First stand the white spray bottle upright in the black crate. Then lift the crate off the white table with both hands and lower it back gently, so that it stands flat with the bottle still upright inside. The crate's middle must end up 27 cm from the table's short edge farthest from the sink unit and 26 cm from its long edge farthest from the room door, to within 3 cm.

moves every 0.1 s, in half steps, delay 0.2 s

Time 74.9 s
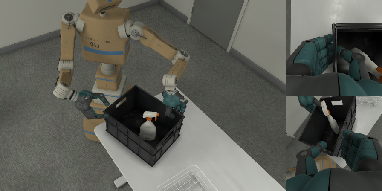C549 R450799479579562500471537411052t500459680i543537683m514537683r486537683l457537683e383786556 L558827494520597484435501424003t500519679i543489683m514489683r486489683l457489683e571785581

hold
L494494501
hold
hold
hold
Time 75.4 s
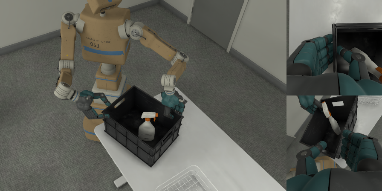C549 R451799478579562501472537412052t500459680i543537683m514537683r486537683l457537683e383786556 L558827494520597484435501424003t500519679i543489683m514489683r486489683l457489683e571786580

R499510504t500505500i500496500m500496500r500496500l500496500
R502524504
R505540503i500496500m500496500r500496500l500496500
R508548503t500505500i500496500m500496500r500496500l500496500
R508554503500498500500t500505500i500496500m500496500r500496500l500496500
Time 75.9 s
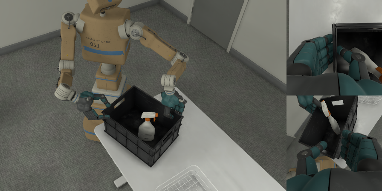C549 R452803478579562501472537412046t500462680i543534683m514534683r486534683l457534683e384788557 L558827494520597484435501424003t500519679i543489683m514489683r486489683l457489683e571786580

R508554503t500505500i500496500m500496500r500496500l500496500
R508552503t500505500i500496500m500496500r500496500l500496500
R507546505t500505500i500496500m500496500r500496500l500496500
R505536503t500505500i500496500m500496500r500496500l500496500
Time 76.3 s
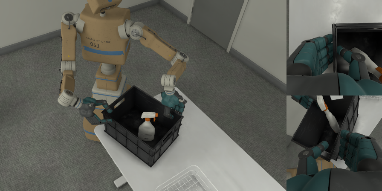C549 R454816478579561502473538411036t500467680i543529683m514529683r486529683l457529683e386790558 L558827494520597484435501424003t500519679i543489683m514489683r486489683l457489683e571786580

R502528504t500504500i500496500m500496500r500496500l500496500
R502520504t500504500i500496500m500496500r500496500l500496500
R501512506t500504500i500496500m500496500r500496500l500496500
R499504504t500504500i500496500m500496500r500496500l500496500
